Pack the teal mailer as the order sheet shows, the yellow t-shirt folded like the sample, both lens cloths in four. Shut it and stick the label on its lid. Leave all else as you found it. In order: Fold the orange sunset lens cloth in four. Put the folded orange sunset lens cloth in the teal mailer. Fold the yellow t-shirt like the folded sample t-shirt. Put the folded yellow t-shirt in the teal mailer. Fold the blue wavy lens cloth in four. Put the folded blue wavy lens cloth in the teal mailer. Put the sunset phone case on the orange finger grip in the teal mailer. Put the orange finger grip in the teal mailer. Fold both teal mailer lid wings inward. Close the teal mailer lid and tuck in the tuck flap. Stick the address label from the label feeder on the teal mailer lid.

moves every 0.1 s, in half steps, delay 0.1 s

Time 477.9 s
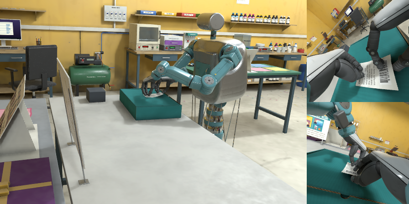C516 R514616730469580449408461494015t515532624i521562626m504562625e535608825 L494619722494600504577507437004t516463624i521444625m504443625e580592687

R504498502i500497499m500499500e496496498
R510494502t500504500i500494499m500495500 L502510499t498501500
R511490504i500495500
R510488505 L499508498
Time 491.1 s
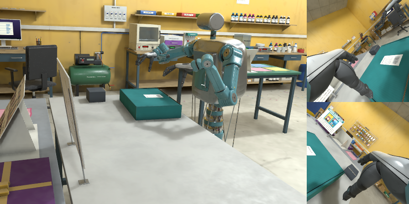C516 R484587787463589471430453445096t515488623i521604625m504606626e522581883 L530587686455588512585547478096t515512623i521395624m504394626e612612688

done
